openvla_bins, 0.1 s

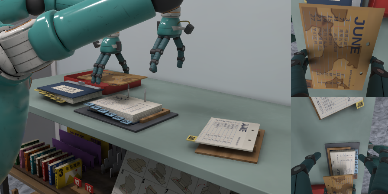R 73 -97 1109, -1 96 27, -65 20 -73, 115, tips 0 -57 146, 12 96 135, -12 56 147. L -122 -72 1306, -1 96 27, 61 -21 76, 126, tips 0 83 141, 12 -82 142, -12 -82 142. Base. Camera 406, 1 -96 -28

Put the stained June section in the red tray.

128 128 128 128 128 128 233 128 128 128 128 128 128 128 128 128 118 123 144 127 126 128 255 128 128 128 128 128 128 128 128 128 128 128 128
